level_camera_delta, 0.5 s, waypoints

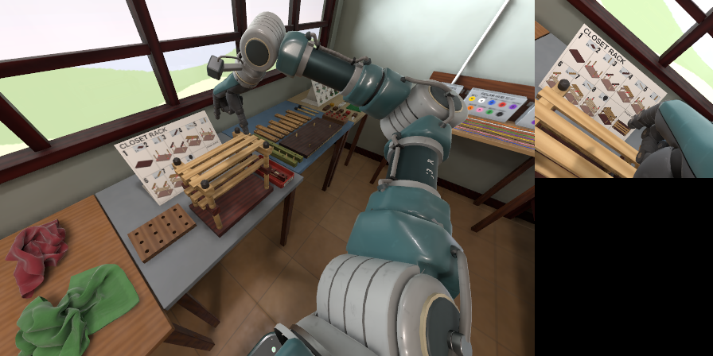R -103 244 471, -4 100 3, -76 -5 64, 72, tips 15 -12 123, 15 106 124, 6 44 74, -10 40 66, -22 39 59. Base. Camera 669, 0 70 71, 100 0 0

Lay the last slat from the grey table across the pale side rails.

done
